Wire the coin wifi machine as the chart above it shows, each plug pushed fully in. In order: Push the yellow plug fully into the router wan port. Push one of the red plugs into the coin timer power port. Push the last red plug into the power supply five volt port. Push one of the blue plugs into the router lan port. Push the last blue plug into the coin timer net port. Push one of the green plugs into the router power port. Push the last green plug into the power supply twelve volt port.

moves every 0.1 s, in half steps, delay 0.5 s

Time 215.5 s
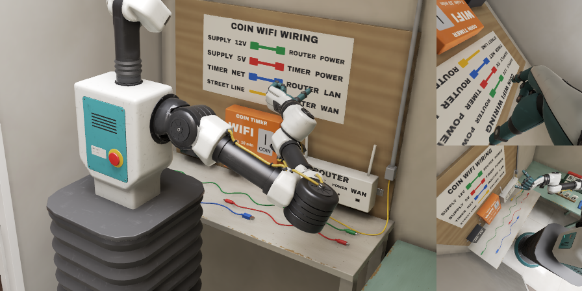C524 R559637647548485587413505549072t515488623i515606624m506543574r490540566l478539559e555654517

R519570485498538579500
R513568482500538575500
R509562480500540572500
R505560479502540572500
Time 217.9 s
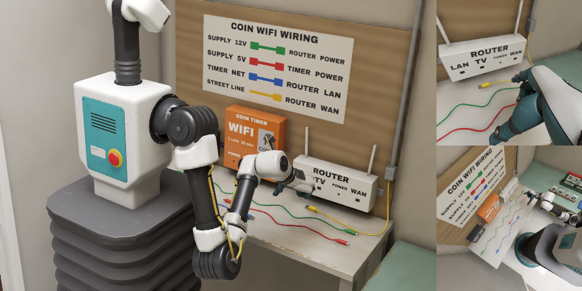C524 R564707624494585552598496517072t515488623i515606624m506543574r490540566l478539559e504706535

R499498501
R501500504t500505501i500495501
R511508520t500512502i500489502
R519516537t500514501i500486500
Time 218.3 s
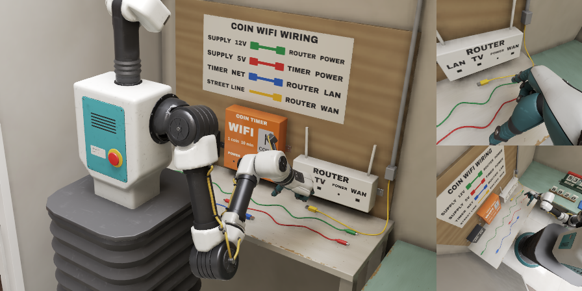C524 R563708624493585553599500514072t515488623i515606624m506543574r490540566l478539559e503706536

R526520547t500511498i500487494
R527522549t500509492i500488488
R529526545t500512484i500489484
R527528543t501510485i501490489
R524530540t501511490i501490495
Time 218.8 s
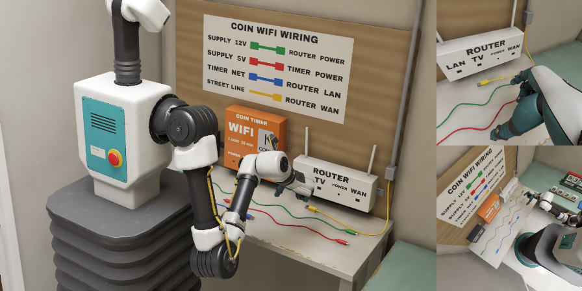C524 R566710627492585552599500514054t515499625i515594625m506543574r490540566l478539559e503707541

R524530540t500503498i500499500
R523532539t501513496i502490496m500500498r500500498l501500498
R523534539t500504499i500497499m500500501r500500499l501500500
R522536537i500499500m500500501
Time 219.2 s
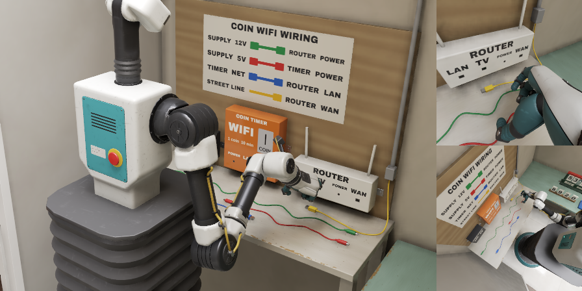C524 R571715636492585552599500514031t516514610i516577609m506543574r490540566l478539559e504709551

R520536536t500498501r500500501
R520538533t500505499i501493498m500500499r500500499l500500499
R519540532t502515495i503484493m500500497r500500497l500500497
R516536526t500499500i499502501m500501500r500500501l500500501
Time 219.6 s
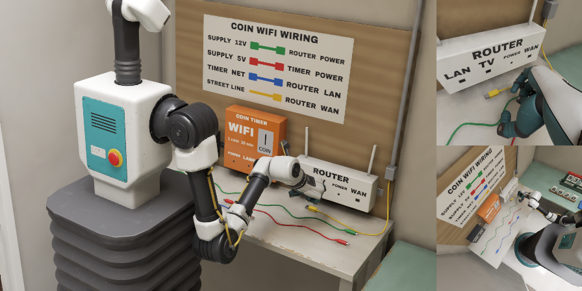C524 R577722644492585552599500514015t517525606i517568606m506543573r490540565l479539558e504709560

R511528520i499508503m500500501r500500502l500500502
R505514511m500500502
hold
hold
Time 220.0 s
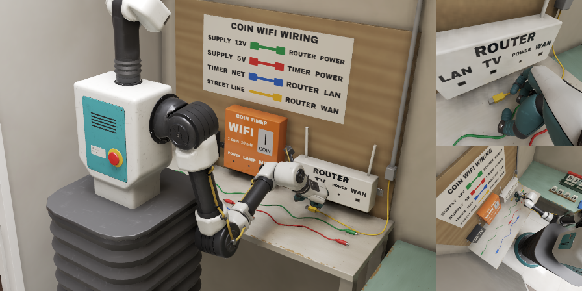C524 R581730650492585552599500514012t517527606i518565606m506543574r490540565l479539559e505709564

hold
hold
hold
R497494500
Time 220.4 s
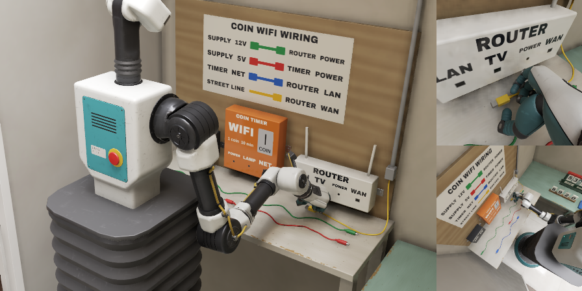C524 R583735654492585552599500514017t517524606i517569607m506543574r490540566l479539560e506708568

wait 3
R501506504
R505514509
R508518512
R508518512
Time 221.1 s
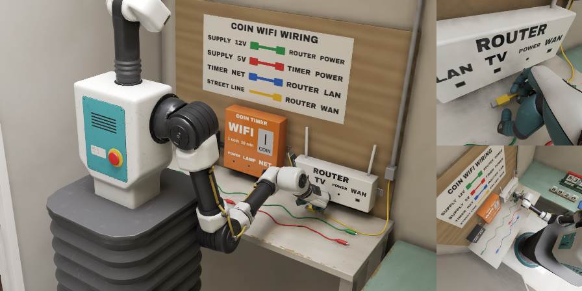C524 R583735654493585552599500514018t517524606i517570607m506543574r490540566l479539560e506708568

R507518510
R507518510
R507516510
R505516511
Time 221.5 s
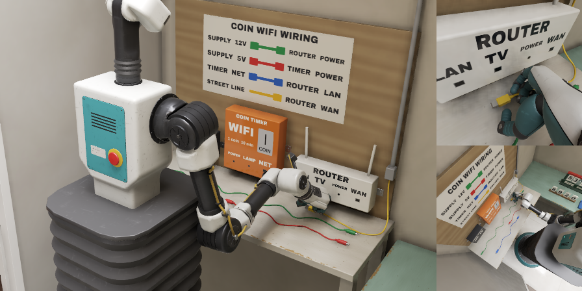C524 R584737655492585552599500514018t517524606i517570607m506543574r490540566l479539560e507708570

R503514509
R500512506
R497506506i499501500
R493504507
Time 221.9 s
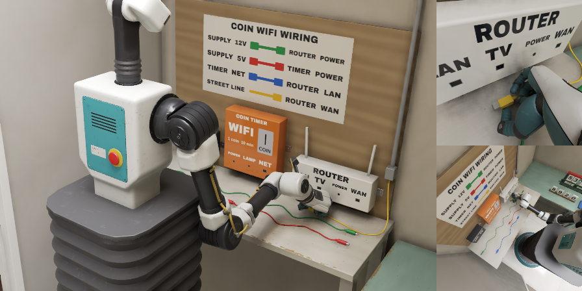C524 R586741657492585552599500514018t517524606i517570607m506543574r490540566l479539560e507708571

R493504507
hold
Rt500499501
Ri500500501
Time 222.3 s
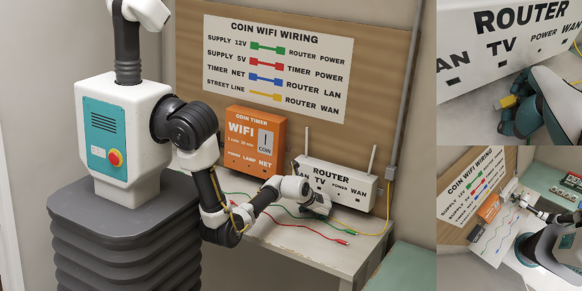C524 R587744659493585553599500514018t517524606i517570607m506543574r490540566l479539560e508707573

hold
R496502504t501504501i501495501
R496500504
R497498503i500495500
Rt500499500i500499500
R497498500t499501499i500496499m500500499r500500499l500500499
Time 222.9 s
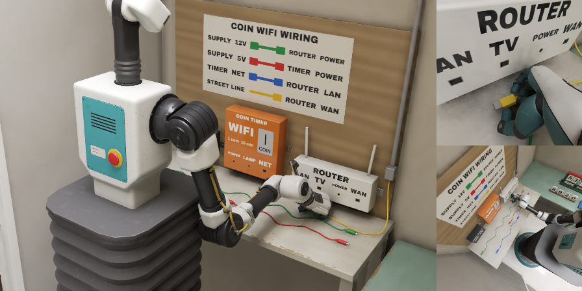C524 R586744659493585553599500513017t517524606i517570607m506543574r490540566l479539560e508707574

Rt500505498i501493497m500500497r500500497l500500497
Rt500508497i501491496m500500497
Rm500500497r500500497l501501497
Rt501506498i501493497m500500497r500500497
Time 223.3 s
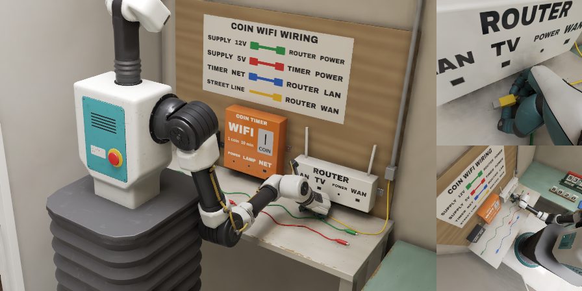C524 R586744659493585552599500514012t518527607i517566608m506543574r490540566l479539560e508707574

Rt501505499i501493498m500500497r500500497l501501498
R497494500t501505499m500500497r500500497l500500498
R496492498m500500497r500501497l500500498
R492490491t501503499i501496499m500500497l500500498
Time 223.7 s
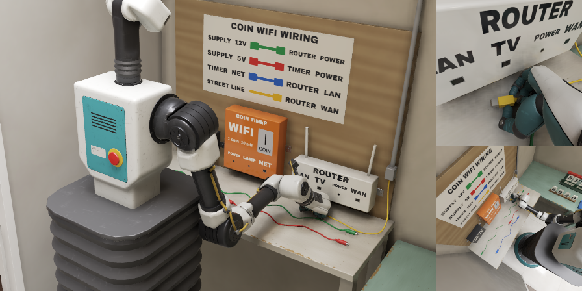C524 R586744659493585552599500514007t517531605i518562607m506543571r491540563l479540556e508707574

R488488484l500501498
R484484477t500502499m500501498r499502500l500501499
R481478474m500501500
R482482478i500495498
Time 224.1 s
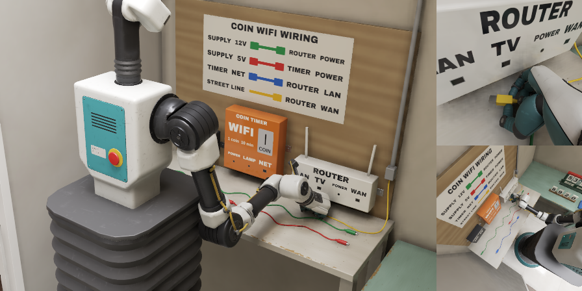C524 R586744659493585552599500514005t517532606i518561607m506543567r491540558l479540554e507707574

R489488488
hold
hold
hold
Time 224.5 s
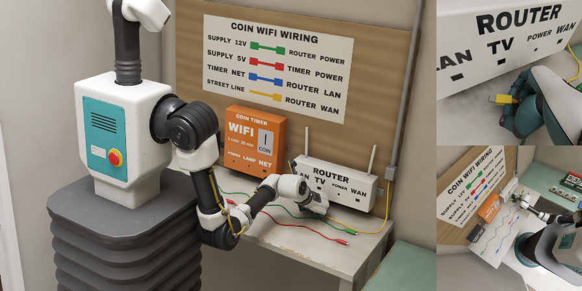C524 R583741655493585552599500514005t518533606i518561608m506544564r490541557l479541552e505708570

hold
R509468466500520497500
R523442434500540497500
R536438422499554496500
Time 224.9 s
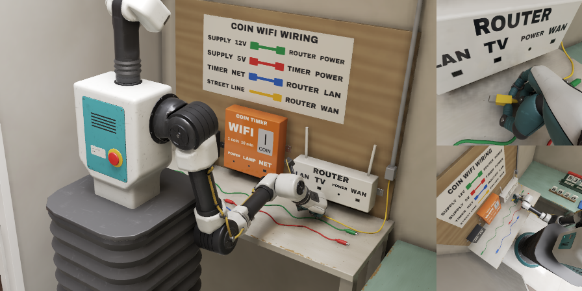C524 R582740654493585552599500514005t517533606i518561608m506544565r490542557l478541552e504709568

R546456432497556497500t500504499
R551470446497558497500t500505498i501494498m500500499r500501499
R553476457497556497500i501493497l500500499
R553480469497558497500t500507497m500501498
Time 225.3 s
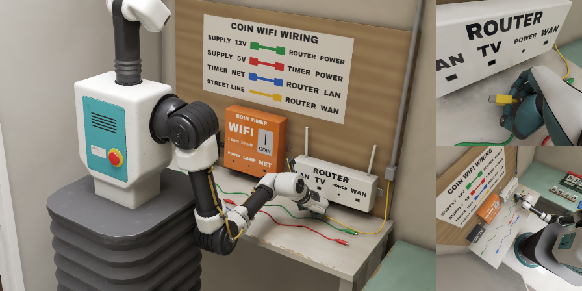C524 R584737650498585553600499505005t517533606i518561608m506544565r490542557l478541552e504709567

R551486479497556497500i502492496r500501499
R552492497497554497500t501508496
R555496514497546497500t500507497i501493497
R545496518499532499500t500506497
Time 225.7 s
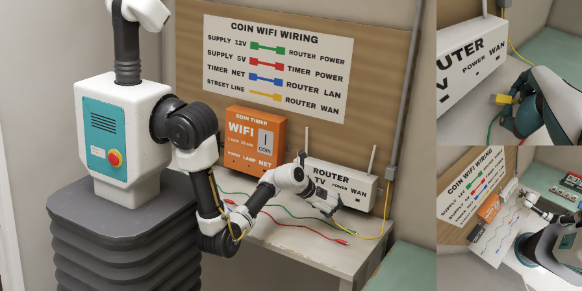C524 R594729636519585549594497467004t518532606i518560608m506544564r490542557l478541552e506709564

R531496512499518499500t500503498i500496498
R514496503m500499501r500499500
Rr500499501l500500501
Rm500499502
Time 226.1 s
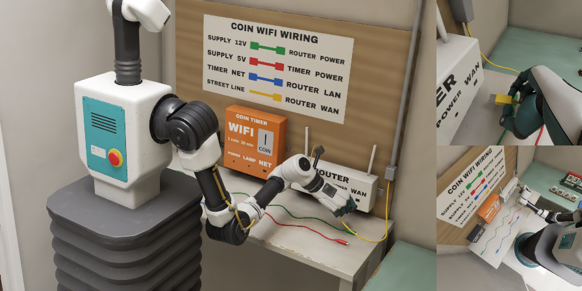C524 R606727633537585537575495435005t518533606i519560608m506545563r490543556l478541551e512706574

hold
hold
R500498503496492501500
R504498504494484503500
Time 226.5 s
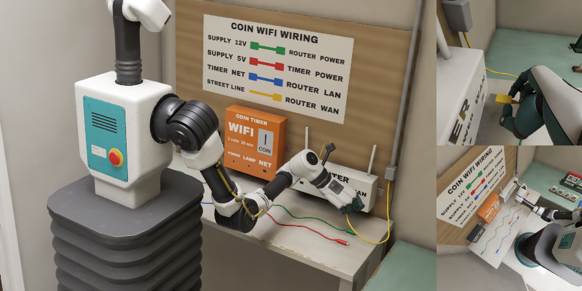C524 R612727635542585531567494426004t518533606i518560608m506545564r490542557l478541551e518701583

R506496506496486504500
R504496507499494501500
R503496509
R501496507
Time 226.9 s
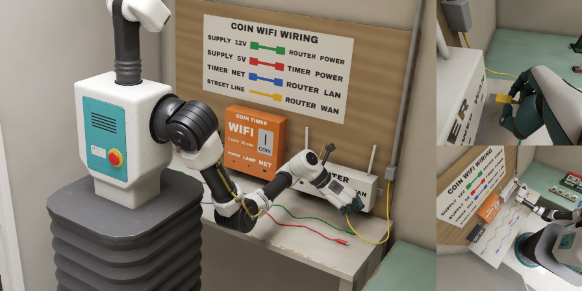C524 R612727635541586531569494428004t518533606i518560608m506544565r490542557l478541552e518701583

R503496506
R503496506
R503496506
R501496504
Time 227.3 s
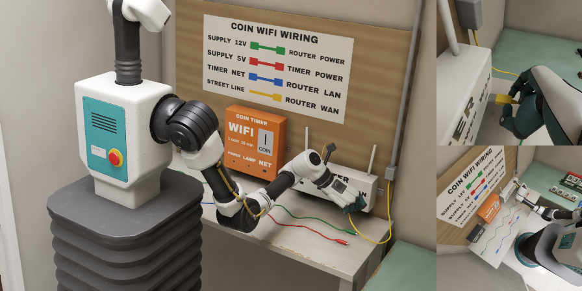C524 R613727636537587532573494432004t518533606i518560608m506544565r490542557l478541552e519701583

R500496506t500503499i501495498
R498496504t500504498i501494497m500500499l501500500
Ri501493497m500501499
Rt501506498i502492496m500501498r500501499l500500499
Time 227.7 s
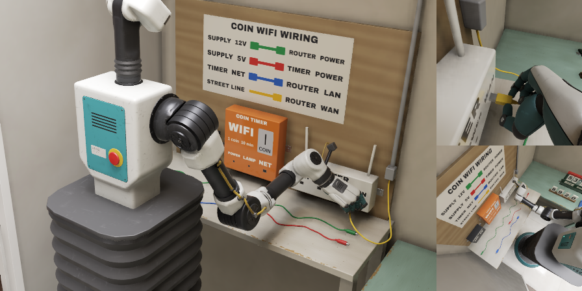C524 R614727638537587532573493432004t518533606i518560608m506544565r490542557l478541552e520700584

hold
Rt501507497i501491496
Rt502512494i502488493m500500501l501500500
Rt503521488i504480486r500499501l501500501
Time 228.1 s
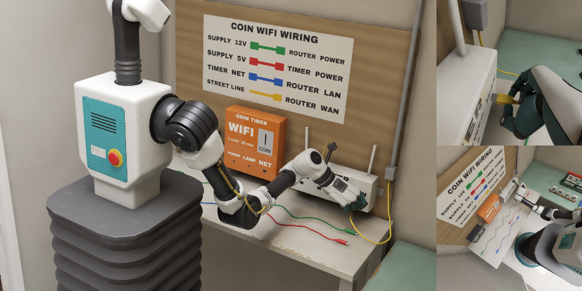C524 R614727638538587532573493432004t517533606i518560608m506544564r490542557l478541552e520700585

Rt505526483i506476481
R497496503t505527481i506474479r499500500
Ri506474479m500500499r499501499l500500499
R501496504
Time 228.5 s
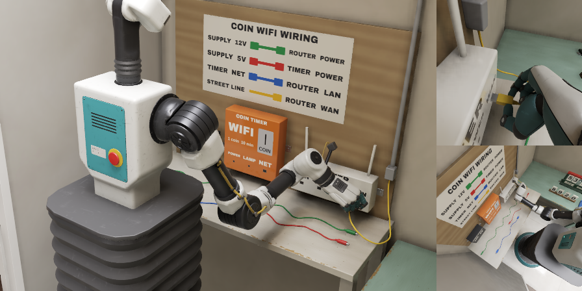C524 R614727638538587532573493432004t517533606i518560608m506545563r490543556l478541551e520700585

R503496506
R504494510
R504494513
R504494516
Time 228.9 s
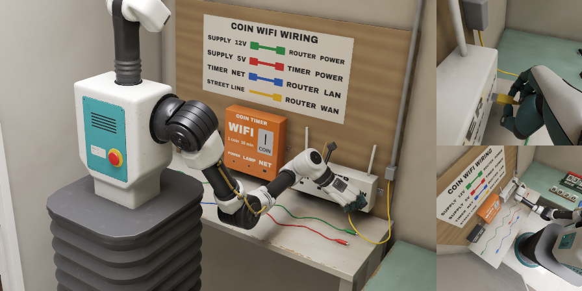C524 R614727638537587532573493432004t517533606i518560608m506545564r490543557l478541552e520700585

R504494516
R504496516
R504494518
R505494520
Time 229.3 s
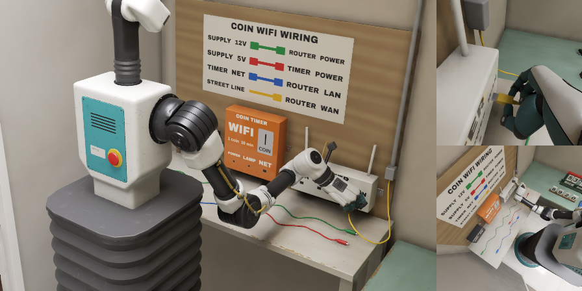C524 R614727639537587532573493432004t517534606i518560608m506545563r490543556l478541551e520699586

R507492521
R507492521
R507490521
R505490520
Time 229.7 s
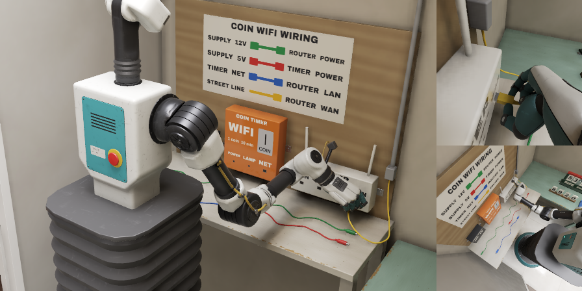C524 R615728640537587531573493432004t517534606i518560608m506545563r490543556l478541551e520699587

hold
hold
R504490513t504517490i504480488
R504490507t501504498i501494498
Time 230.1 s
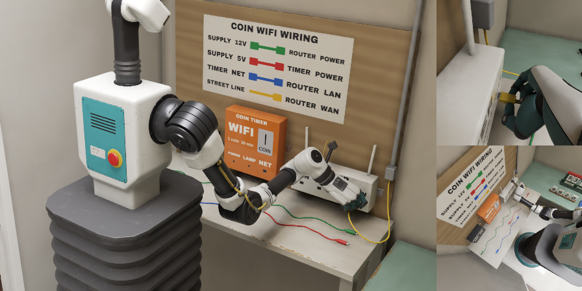C524 R615728641537587531572494431002t515536605i518561608m506545563r490543556l478541551e521698589

R503492500t500498500i500501500
R500494494500498500500t500496500i499504500
R495496486504490502500t501494500i500505499m500500501r500500501l500500501
R491498479507484502500t502494501i500504499m500499505r500498504l500500503
R487498474510478502500t502497501i500502499m500500506r500500504l500499503
